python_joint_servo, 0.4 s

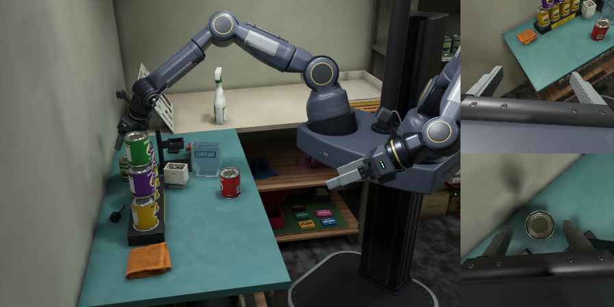R joints 44 50 16 64 111 -45 74, 539 -641 152, 16 -48 -86, -95 -32 0, 83. L joints 18 21 0 121 69 43 26, 457 151 283, 44 -74 -51, -90 -37 -24, 110. Torso joints 561. Base. Camera 1189 619 766, -60 -67 -44, -73 68 -4
right.servo_j([0.768, 0.880, 0.280, 1.115, 1.940, -0.786, 1.298])
right.gripper.move(0.083)
left.servo_j([0.315, 0.365, -0.004, 2.114, 1.202, 0.750, 0.449])
left.gripper.move(0.110)
torso.move(0.561)
base.move(0.000, 0.000, 0.000)

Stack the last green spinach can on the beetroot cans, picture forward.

right.servo_j([0.762, 0.950, 0.240, 1.090, 1.901, -0.750, 1.389])
